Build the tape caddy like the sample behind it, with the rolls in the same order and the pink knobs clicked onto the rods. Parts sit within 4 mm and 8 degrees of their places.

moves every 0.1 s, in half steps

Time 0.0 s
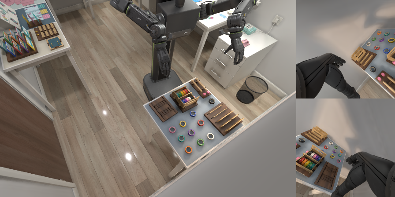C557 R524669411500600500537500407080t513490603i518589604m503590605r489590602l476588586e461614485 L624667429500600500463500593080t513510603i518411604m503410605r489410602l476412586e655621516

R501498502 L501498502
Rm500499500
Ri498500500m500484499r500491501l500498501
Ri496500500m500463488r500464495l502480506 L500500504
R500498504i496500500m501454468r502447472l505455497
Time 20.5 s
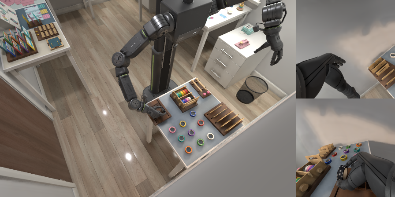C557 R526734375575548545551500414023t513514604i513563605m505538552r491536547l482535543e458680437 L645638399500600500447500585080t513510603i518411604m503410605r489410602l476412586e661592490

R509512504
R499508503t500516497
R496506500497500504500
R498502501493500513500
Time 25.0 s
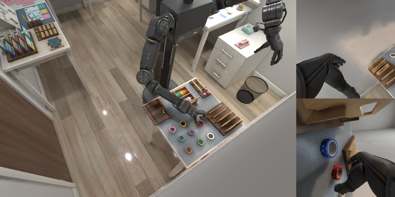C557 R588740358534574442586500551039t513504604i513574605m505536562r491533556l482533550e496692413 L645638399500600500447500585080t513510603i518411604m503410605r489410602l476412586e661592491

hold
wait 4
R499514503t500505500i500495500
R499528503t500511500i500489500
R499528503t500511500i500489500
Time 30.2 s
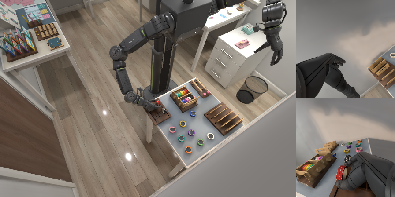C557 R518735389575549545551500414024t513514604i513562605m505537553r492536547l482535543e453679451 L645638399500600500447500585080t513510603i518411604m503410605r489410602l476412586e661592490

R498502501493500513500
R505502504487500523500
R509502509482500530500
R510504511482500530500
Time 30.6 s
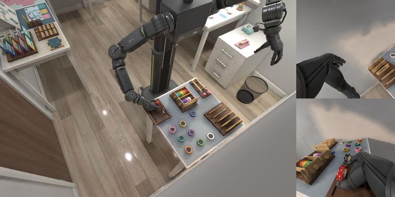C557 R518737389569559542551500414024t513514604i513562605m505537553r492536547l482535543e451676451 L645638399500600500447500585080t513510603i518411604m503410605r489410602l476412586e661592490

R508502507486500521500
hold
hold
hold
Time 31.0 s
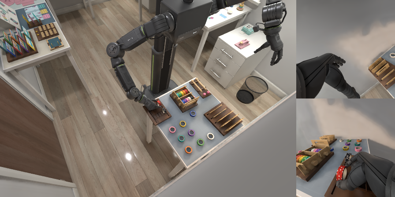C557 R519737390563567538551500414024t513514604i513562605m505537553r492536547l482535543e449673450 L645638399500600500447500585080t513510603i518411604m503410605r489410602l476412586e661592490

hold
Rt500508499i501492499
R501496502t499500500i500499500
Rt500499500i500501500
R499492503t500499500i500502500
R500478504t500498500i500502500
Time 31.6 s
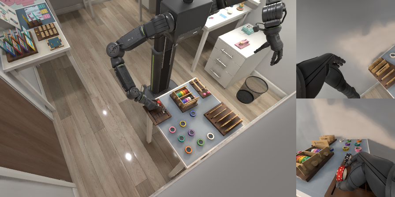C557 R518737390563567538551500414027t513511605i513565606m505537553r492536547l482535543e449673450 L645638399500600500447500585080t513510603i518411604m503410605r489410602l476412586e661592490

R504460500t500498500i500502500e487470493
R528458485t500493500i500508500m500499503r500500501l500500501e492470468
R558464465498500501500i500509500m500500505r500498505l500498504e507478435
R594480442494498505500m500500505l500499503
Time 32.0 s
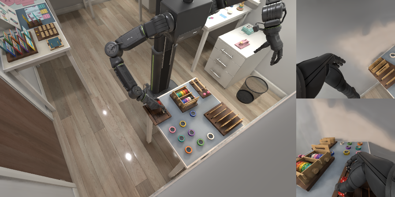C557 R524731386563568538551500414037t513505605i513573606m505537557r492534550l482534545e448668446 L645638399500600500447500585080t513510603i518411604m503410605r489410602l476412586e661592490

R617488425485494515500m500500505r500499503
R626494421472490528500m500500504r500500502l501499503e558494373
R626496421460486539500m500500503e569510390
R625496423449484545500r500500502e582548416
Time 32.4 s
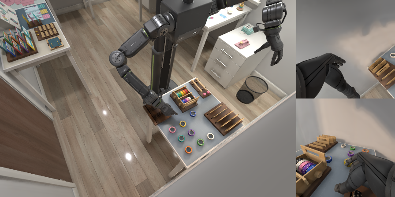C557 R544731373548582530558496419039t513504605i513574606m505537562r492534553l482533549e456668426 L645638399500600500447500585080t513510603i518411604m503410605r489410602l476412586e661592490

R626496425443482550500m500500501r500500502l500500501e602576435
R623498424441482551500l500500501
R621500425440482554500r500500501
R619504429440482554500
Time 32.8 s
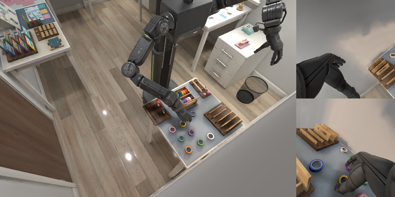C557 R564732360519598505569490428039t513504605i513574606m505537562r492534555l482532550e474681416 L645638399500600500447500585080t513510603i518411604m503410605r489410602l476412586e661592490

R617506434441482556500
R614506438441482556500
R613508441441482556500
R610512442441480556500
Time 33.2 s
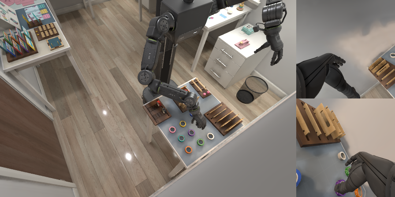C557 R581734347489596473579492440039t513504605i513574606m505537562r492534555l482532550e498688409 L645638399500600500447500585080t513510603i518411604m503410605r489410602l476412586e661592490

R608514443442480553500
R601516447446480548500
R592518452454484542500
R566522467470488529500
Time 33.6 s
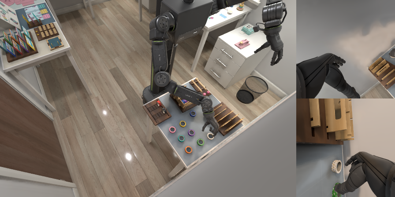C557 R597737337470578446586499450039t513504605i513574606m505537562r492534555l482532550e522689407 L645638399500600500447500585080t513510603i518411604m503410605r489410602l476412586e661592491

R539524484483494516500
R516518496
hold
hold
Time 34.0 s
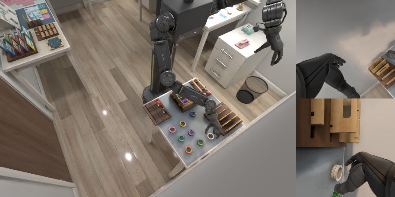C557 R600740335467574442587500451039t513504605i513574606m505537562r492534555l482532550e531688408 L645638399500600500447500585080t513510603i518411604m503410605r489410602l476412586e661592491

R498500501
hold
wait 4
R498514501t500504500i500496500
R498528501t500510500i500490500
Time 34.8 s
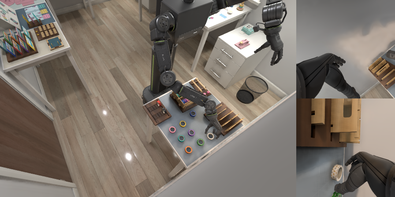C557 R600741335467574442587500451038t513505605i513573606m505537562r492534555l482532550e531688408 L645638399500600500447500585080t513510603i518411604m503410605r489410602l476412586e661592491

R499526503t500511500i500489500
Rt500510500i500491500
R497504504t500503499i500496499
Rt501507499i501491498m500500498r500500498l500501499
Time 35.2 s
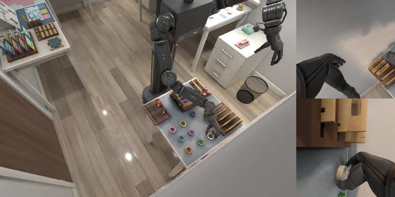C557 R600744335467574442587500451024t512514605i513564606m505537562r492534555l482532550e533689409 L645638399500600500447500585080t513510603i518411604m503410605r489410602l476412586e661592491

Rt502513498i502486497m500500497l501500498
R496496502t502514498r500500497l501500498
R489480506t502516497i501486497m500500497l501500498
R477460512i501485497r500500498l500500498
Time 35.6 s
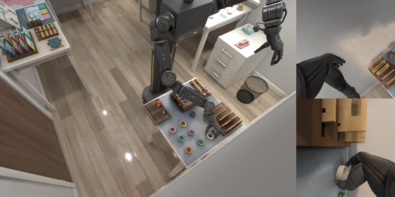C557 R600743335467574442587500451023t513514604i513563605m505537559r492534552l483533547e532689409 L645638399500600500447500585080t513510603i518411604m503410605r489410602l476412586e661592491

R449438527m500500497r500500498l500500498
R417424539504502498500r500500498l500500498e382496483
R398420547520508492500
R393422545538518482500m500500498r500500498l500501498
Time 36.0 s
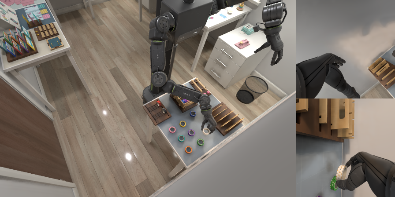C557 R589732341468577444587500450023t513515604i513563605m505537556r492534550l482533545e514689406 L645638399500600500447500585080t513510603i518411604m503410605r489410602l476412586e661592491

R398430542555524476500
R405438538562528472500
R412446535566528470500m500501498r499501499l500501499
R416452533567530469500
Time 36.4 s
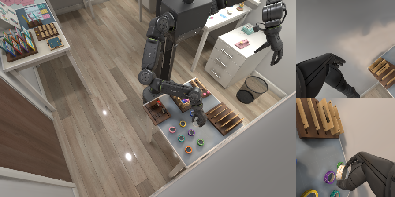C557 R573723348476594477579505439023t513515604i513563605m505537554r492534548l482534544e497684405 L645638399500600500447500585080t513510603i518411604m503410605r489410602l476412586e661592491

R418456529569530468500e426450492
R420462528569530468500e424434488
R422466527567530469500r500501499e427436493
R422468527566530467500e436462511
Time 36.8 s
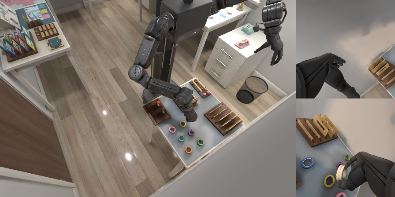C557 R560717354493598517570517430023t513515604i513563605m505538553r491535548l482535543e484675404 L645638399500600500447500585080t513510603i518411604m503410605r489410602l476412586e661592491

R415472531559528458500
R407476538549528447500
R398482542537526438500
R395486546528526433500
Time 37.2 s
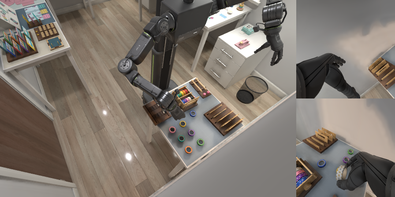C557 R546713361524586545564521426023t513515604i513563605m505538553r491535547l482535543e468669413 L645638399500600500447500585080t513510603i518411604m503410605r489410602l476412586e661592491

R395498546522528430500e404476598
R398514542520530431500e435524609
R399544540518530434500e471576617
R402572538517526442500e503602609
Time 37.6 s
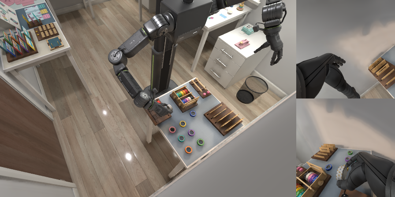C557 R531714368561563548557506418023t513515604i513563605m505538553r491535547l482535543e455670430 L645638399500600500447500585080t513510603i518411604m503410605r489410602l476412586e661592491

R426592532511518460500e525594577
R454598524e535574540
R480582513503504492500e533548512
R492558506
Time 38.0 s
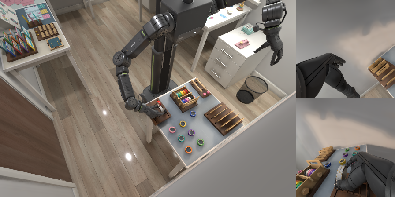C557 R521728372575549545551500414023t513515604i513563605m505538553r491535547l482535543e459684440 L645638399500600500447500585080t513510603i518411604m503410605r489410602l476412586e661592490

R497532504500500500500
R500514504
hold
hold
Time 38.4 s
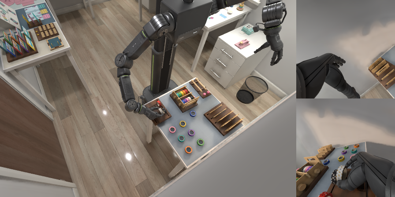C557 R521733372575548545551500414023t513515604i513563605m505538553r491535547l482535543e461686440 L645638399500600500447500585080t513510603i518411604m503410605r489410602l476412586e661592490

hold
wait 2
Rt500515497r500501500
hold
hold
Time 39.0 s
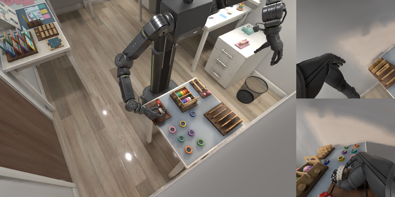C557 R521733372575548545551500414023t512515604i513563605m505538553r492536547l482535543e461686440 L645638399500600500447500585080t513510603i518411604m503410605r489410602l476412586e661592490

R506506503
R510512506498498501500
R510516506
R505514504
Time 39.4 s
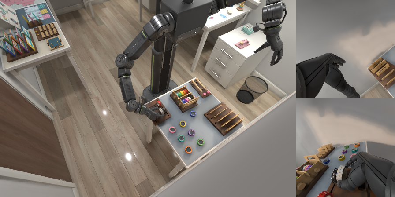C557 R522734373575549545552500415023t512515604i513563605m505538553r492536547l482535543e462687440 L645638399500600500447500585080t513510603i518411604m503410605r489410602l476412586e661592490

R498508501
R496504500499500503500
R499502503492500511500
R505502504487500523500
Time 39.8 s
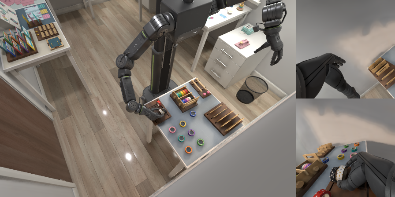C557 R522736373574551545552500415023t512515604i513563605m505538553r492536547l482535543e463687439 L645638399500600500447500585080t513510603i518411604m503410605r489410602l476412586e661592490

R509502509482500530500
R511502508482500530500
R508502507486500521500
hold
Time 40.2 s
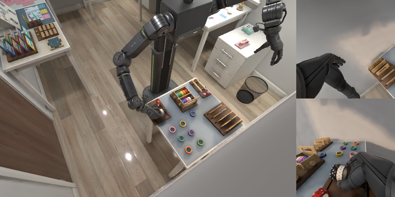C557 R523737373564566539552500415023t512515604i513563605m505538553r492536547l482535543e458683440 L645638399500600500447500585080t513510603i518411604m503410605r489410602l476412586e661592490

hold
hold
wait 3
R502498504
hold
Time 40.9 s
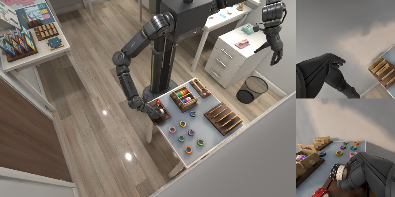C557 R523737373563567538552500415023t512515604i513563605m505538553r492536547l482535543e458682441 L645638399500600500447500585080t513510603i518411604m503410605r489410602l476412586e661592490

hold
hold
Rt501508499i501492499
R502496504t501500500i500499500
Rt500499500i500501500
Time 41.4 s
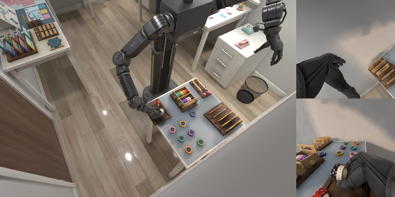C557 R523737374563567539552500415025t512513604i513564605m505538553r492536547l482535543e458682441 L645638399500600500447500585080t513510603i518411604m503410605r489410602l476412586e661592490

R502494504t500499500i500501500
R499478503t499498500i500502500
R502458499t500497500i500503500
R511446483498498501500t500492500i500508500m500499503r500500501l500500502e485466476
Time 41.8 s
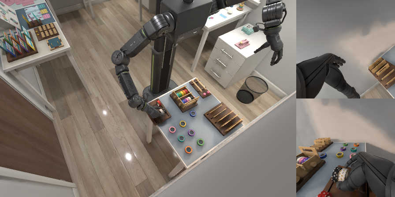C557 R523733373563567538552500415029t512511604i513567605m505538553r492536547l482535543e457681441 L645638399500600500447500585080t513510603i518411604m503410605r489410602l476412586e661592490

R525444466494498505500i500508500m500500505r500498505l500499503e494466458
R533460456477492521500m500500505r500499504l501498503
R537478454461488538500m500500505l500499504
R537492458449482549500m500499504r500500502
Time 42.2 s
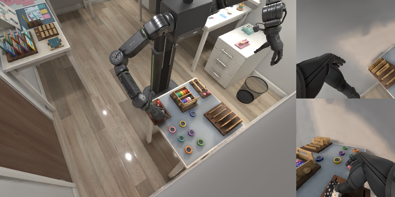C557 R528728366551580531557496418039t512504604i513574605m505537560r492535552l482533547e456674433 L645638399500600500447500585080t513510603i518411604m503410605r489410602l476412586e661592490

R534500462445482554500m500499503l500500503
R531504468444480552500m500500502r500500502
R530508471444480552500r500500502
R531510473442480553500
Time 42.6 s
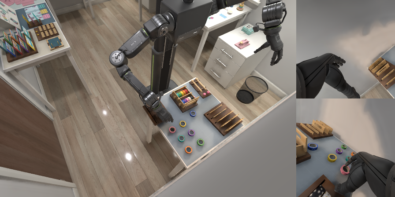C557 R532730359520598507568491428039t512504604i513574605m505537562r492534554l482533550e457667424 L645638399500600500447500585080t513510603i518411604m503410605r489410602l476412586e661592490

R530512471442480553500
R528512472440482554500r500499501
R528514472441482556500
R527518474441482556500
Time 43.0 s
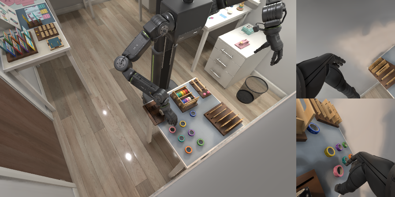C557 R536733353490596474579492439039t512504604i513574605m505537562r492534555l482533550e463675423 L645638399500600500447500585080t513510603i518411604m503410605r489410602l476412586e661592490

R527520474443482555500
R525524475446482551500
R522528477453484545500
R516530483467488531500
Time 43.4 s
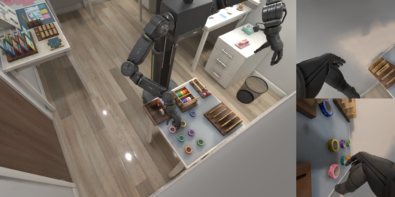C557 R540737347469578446586498449039t512504604i513574605m505537562r492534555l482533550e472686424 L645638399500600500447500585080t513510603i518411604m503410605r489410602l476412586e661592490

R509530491
R504522498
hold
hold
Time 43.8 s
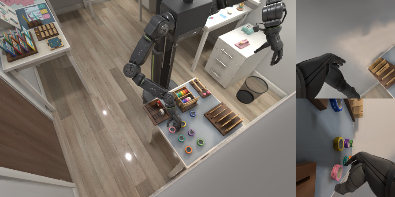C557 R541740346467574441587500451039t512504604i513574605m505537562r492534555l482533550e475690425 L645638399500600500447500585080t513510603i518411604m503410605r489410602l476412586e661592490

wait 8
R498498501
hold
hold
hold
